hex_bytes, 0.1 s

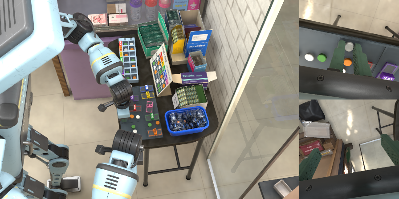R -41 1117 414, 0 100 0, -6 0 100, 110. L -81 1344 736, 1 100 0, -15 0 99, 16. Base. Camera 2066, 2 85 52, 100 -2 0

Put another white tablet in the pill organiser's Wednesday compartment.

8008008008008008000008008057C2800800800E10800800800
